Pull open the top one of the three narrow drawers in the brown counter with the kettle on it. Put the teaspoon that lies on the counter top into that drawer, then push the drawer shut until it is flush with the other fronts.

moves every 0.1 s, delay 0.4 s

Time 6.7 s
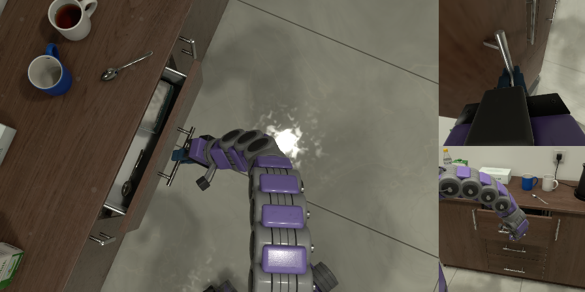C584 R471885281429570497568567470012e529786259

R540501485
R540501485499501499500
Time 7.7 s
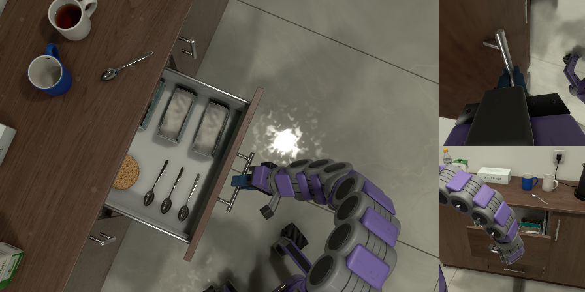C584 R511884264430571499568567470012e571783252

hold
hold
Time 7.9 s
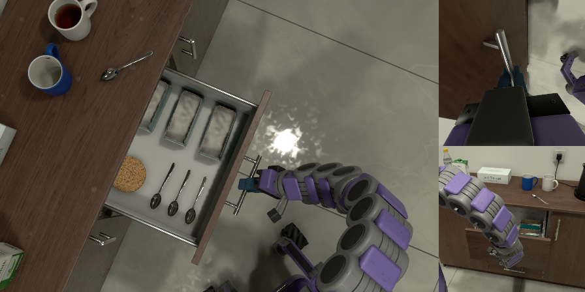C584 R515884263430571499568566470012e575783251

hold
R506491499
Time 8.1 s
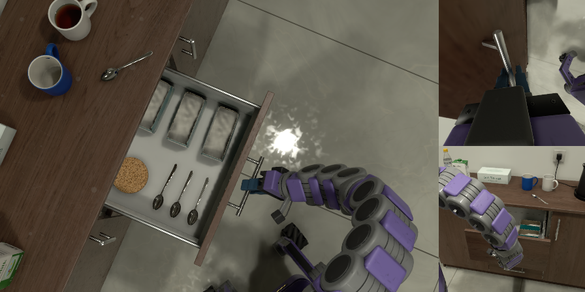C584 R517884262430571499568566470019e577783251

R512483499501499500500e519486504
R514473499504494500500
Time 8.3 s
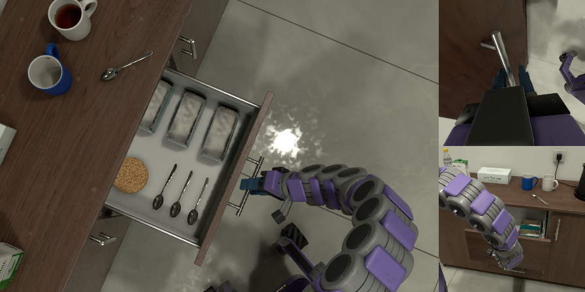C584 R517885262430571499568566469030e577783250

R512467498507488500500
R507465498510483500500
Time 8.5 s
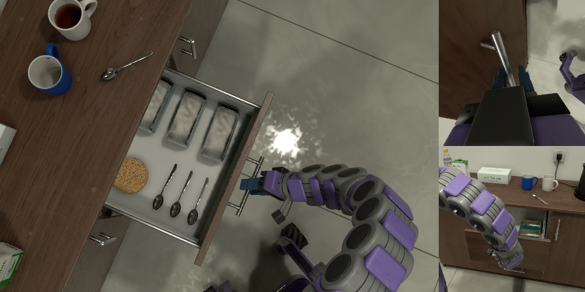C584 R517884262430571499568566469030e577783250

R500467497511479501500
R496468498512478501500
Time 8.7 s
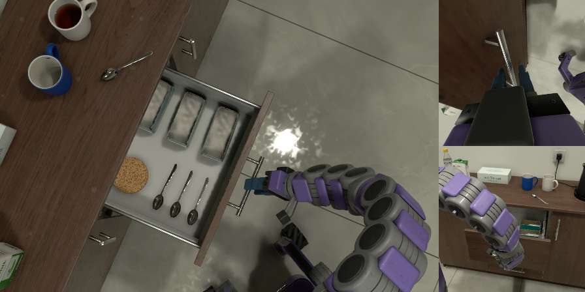C584 R520880262430571499569567471030e582781251

R495469497513478501500
R495468497513478501500
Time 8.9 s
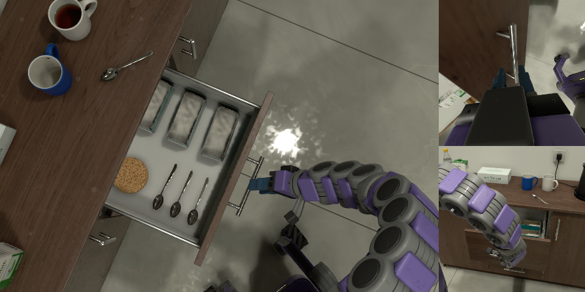C584 R523873262430572496571568482030e586774251

R495468498513478501500
R495471498512479501500
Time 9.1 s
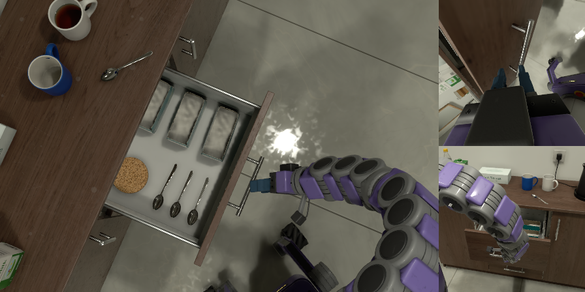C584 R522866262431572492572569500030e586767252

R493472500512479501500
R491472501513478501500
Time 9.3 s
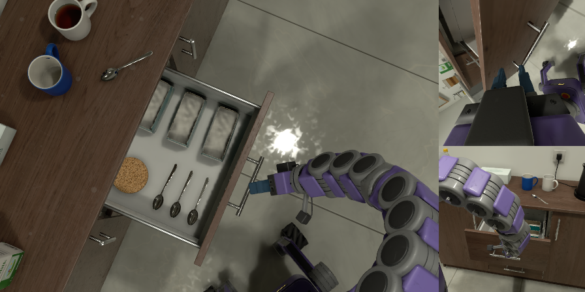C584 R521859261432573488570569519030e585761252

R490474501513478501500
R488476503512479501500
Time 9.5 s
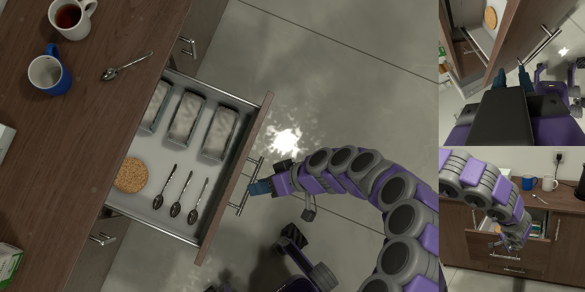C584 R521853261434574484565566537030e583755252

R487478504512479501503
R486479505513479501500
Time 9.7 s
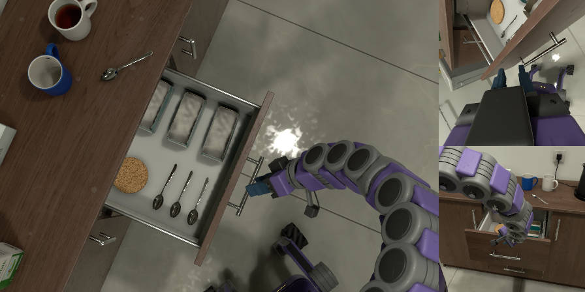C584 R519847261437575481558562553030e580749252

R484480507513479501500
R482482508513479501500
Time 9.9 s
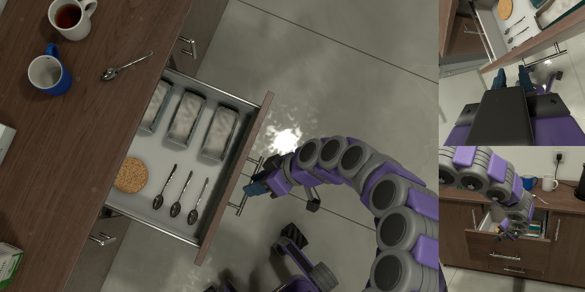C584 R517842261440577478547557568030e576743252

R480484508513479501500
R480485510513479500500
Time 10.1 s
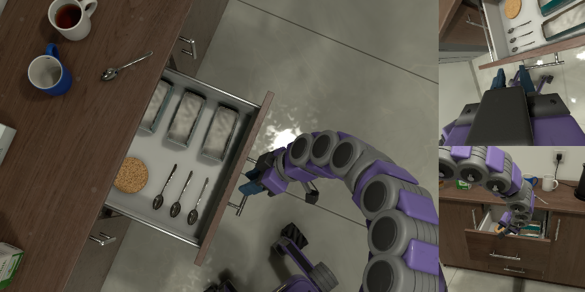C584 R514837262443578475535550579033e572739252

R478486513513479500500
R476487512513479501500
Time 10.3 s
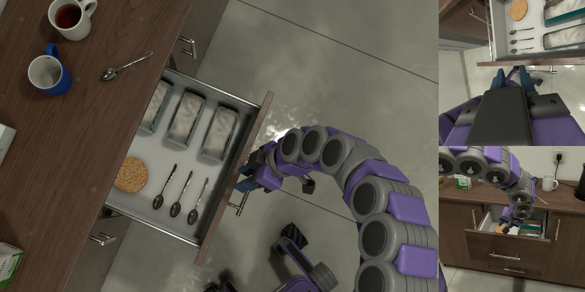C584 R511833265446581474521542588033e567735252

R476488512513479501500
R478488512512481501500
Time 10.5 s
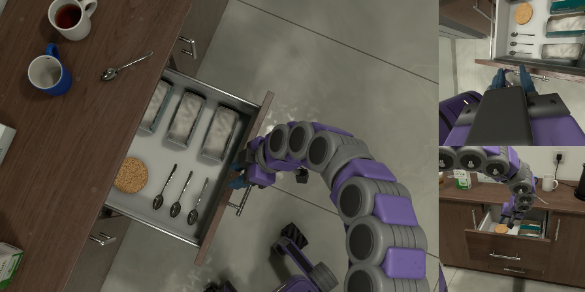C584 R506830266450583474505533594033e561732252

R479490510511483501500
R483492509509485501500
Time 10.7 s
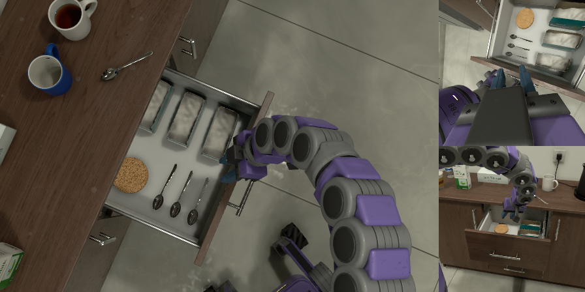C584 R501827270454585474490524597033e554730252

R487493507507488500500
R491495504505492500500
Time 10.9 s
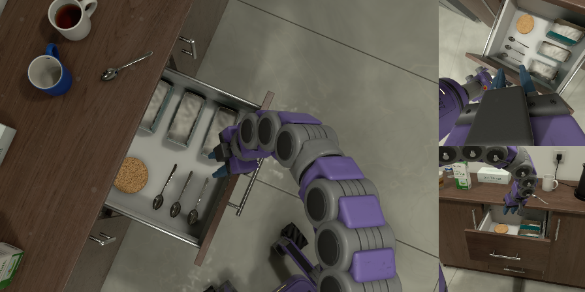C584 R497825272457587475478516596033e547728252

R494496502504495501500
R497497501
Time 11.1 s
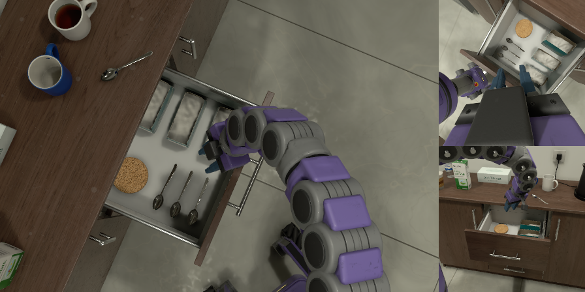C584 R492823275460589477462507592033e542727252

hold
hold
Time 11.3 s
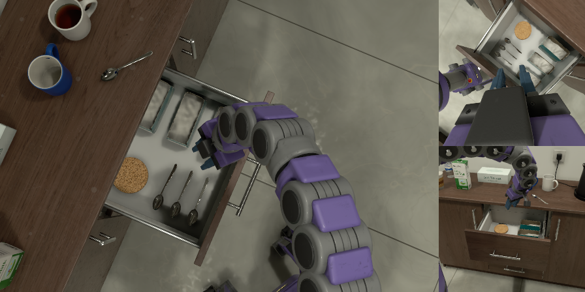C584 R489822277462590478454503589033e538727252

hold
B503497500
